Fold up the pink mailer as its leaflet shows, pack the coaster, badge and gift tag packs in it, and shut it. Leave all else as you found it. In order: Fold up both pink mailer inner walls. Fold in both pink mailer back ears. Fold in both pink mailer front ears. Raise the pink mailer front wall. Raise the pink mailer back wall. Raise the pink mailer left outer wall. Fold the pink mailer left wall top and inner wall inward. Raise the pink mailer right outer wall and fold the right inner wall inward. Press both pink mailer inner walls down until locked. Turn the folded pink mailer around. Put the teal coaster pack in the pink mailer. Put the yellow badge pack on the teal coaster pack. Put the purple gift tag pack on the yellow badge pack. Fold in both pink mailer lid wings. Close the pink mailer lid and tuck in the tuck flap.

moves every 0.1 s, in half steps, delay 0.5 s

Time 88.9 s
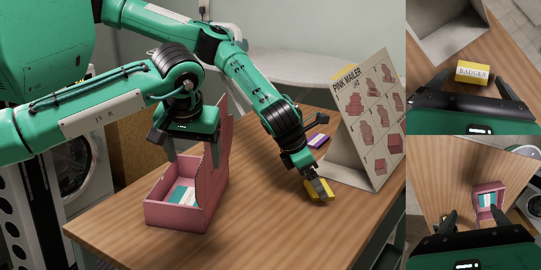C526 R491605429507595530405497530080e401572388 L567655480546588504508500400110e503581559

hold
hold
L499496504
L501496504
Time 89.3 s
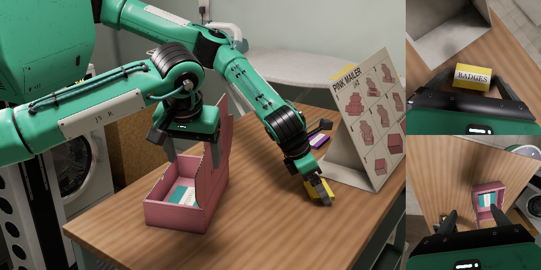C526 R491605429507595530405497530080e400572388 L568657480547588504508500400110e503582559

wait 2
L497498504
hold
L497498504500500500469
hold
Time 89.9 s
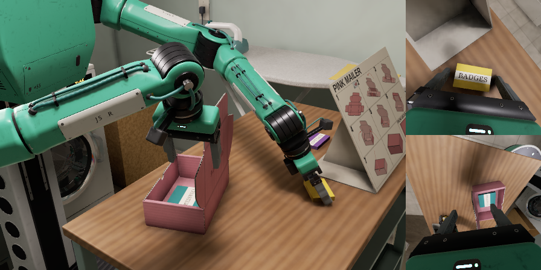C526 R491605429507595530405497530080e400572388 L568657480547588504508500400110e503582559

hold
hold
L499474504
L499432506e516466513
L495410526e524456543
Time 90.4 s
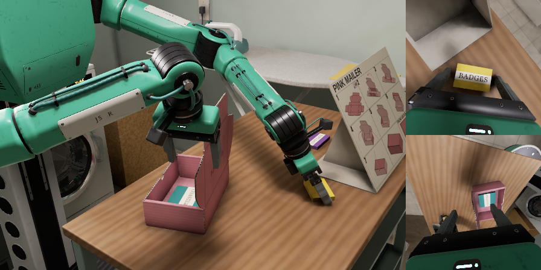C526 R491605429507595530405497530080e401572388 L568657480547588504508500400087e503582559

L488422559500502500500e528460575
L485446589500504500500
L483464605500506502500
L481476608500506502500
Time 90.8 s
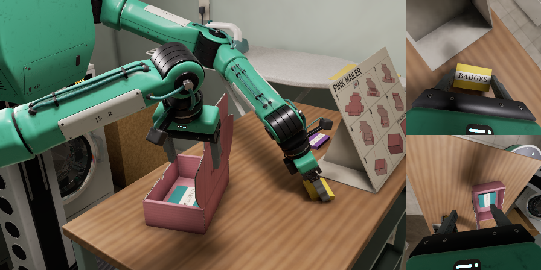C526 R491605429507595530405497530080e401572388 L568653480547588504508500400083e505579561

L481480608500506500500
L479482606502506500500e493482607
L479482606502506502500e488480604
L468482602500506502500e482480600
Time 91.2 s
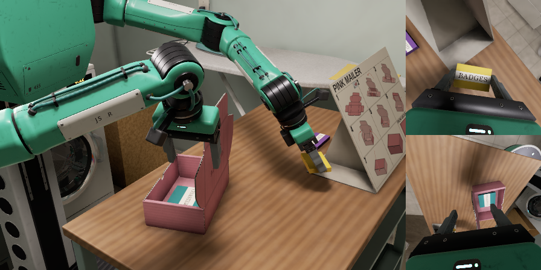C526 R491605429507595530405497530080e400572388 L566639493547588502505500400083e510572582

L451484594500508500500
L430488576500508500500
L410494556502506500500
L397496535502506502500
